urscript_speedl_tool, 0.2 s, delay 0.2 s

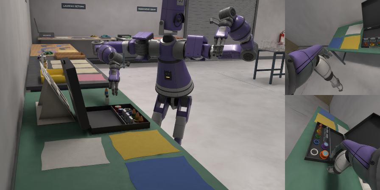R -150 453 1657, 0 100 -1, -4 -1 -100, 30, tips 15 24 125, 23 69 125, 6 69 125, -10 40 66. L 395 173 1470, 0 100 0, 41 0 91, 96, tips 15 12 123, 21 -106 124, 4 -106 125, -13 -107 122. Base. Camera 556, 1 27 96, 100 -3 0

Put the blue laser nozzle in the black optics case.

speedl(in_tool([-0.109, -0.132, 0.005, -0.01, 0.01, -0.17]), a=5) # right
rq_move(176) # right
set_thumb([0.000, 0.000, 0.000]) # right
set_index([0.000, 0.000, 0.000]) # right
set_middle([0.000, 0.000, 0.000]) # right
set_ring([0.000, 0.000, 0.000]) # right
speedl(in_tool([0.000, 0.000, 0.000, 0.00, 0.00, 0.00]), a=5) # left
rq_move(0) # left
set_thumb([0.000, 0.000, 0.000]) # left
set_index([0.000, 0.000, 0.000]) # left
set_middle([0.000, 0.000, 0.000]) # left
set_ring([0.000, 0.000, 0.000]) # left
set_base([0.000, 0.000, 0.00])
